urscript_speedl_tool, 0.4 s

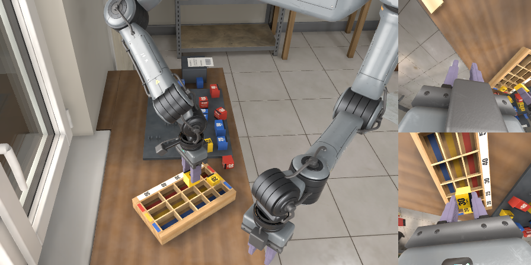R -12 823 745, 0 100 1, -54 0 84, 33. L 149 742 438, 0 100 0, -78 0 63, 30. Base. Camera 946, 1 66 75, 100 -1 0

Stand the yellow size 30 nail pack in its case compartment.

speedl(in_tool([0.011, -0.018, 0.046, 0.01, 0.01, -0.16]), a=5) # right
rq_move(172) # right
speedl(in_tool([0.000, 0.000, 0.000, 0.00, 0.00, 0.00]), a=5) # left
rq_move(173) # left
set_base([0.000, 0.000, 0.000])
